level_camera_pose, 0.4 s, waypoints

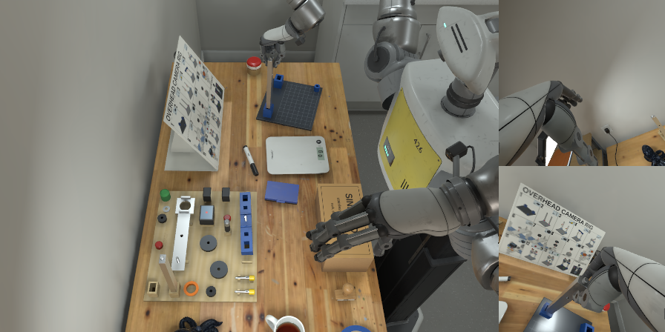R 70 968 1151, -3 100 -3, -95 -2 31, 3, tips 16 35 134, 17 61 135, 7 48 68, -11 46 60. L 146 570 278, -48 87 -11, 86 49 15, 104, tips 9 10 133, 25 -112 135, 6 -113 135, -11 -113 131. Base. Camera 1229, 0 81 59, 100 0 0
R517742538497600497405498531003t500500500i500500500m500500500r500500500 L536642320452587489586549515104t500500500i500500500m500500500r500500500 B500500500

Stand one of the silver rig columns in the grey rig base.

R517742538497600497405498531000t507531487i506472486r500499501
